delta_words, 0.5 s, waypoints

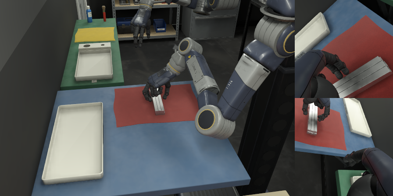R -20 481 1190, 0 100 0, -40 0 -92, 96, tips 15 -12 123, 24 105 124, 6 106 125, -10 40 66, -22 39 60. L 38 602 893, 0 100 0, 99 0 13, 44, tips 15 -17 124, 24 -76 125, 6 -76 125, -10 -41 63, -22 -40 56. Base. Camera 630, 0 56 83, 100 0 0

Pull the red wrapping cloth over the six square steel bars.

R left 6 down 6 near 14 ccw 1 close 18t500512501i500485501m500488500r500500500l500500500 L left 1 up 20 near 1 cw 1 open 1t500500500i500500500m500500500r500501503l501501504 B500500500
